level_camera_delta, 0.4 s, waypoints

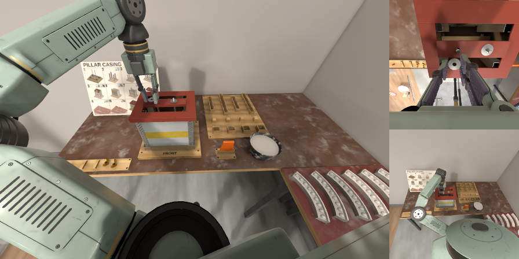R -161 269 418, 0 100 0, 100 0 4, 25. Base. Head -17 47. Camera 528, 0 73 68, 100 0 0

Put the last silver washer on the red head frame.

R507503504500500500494
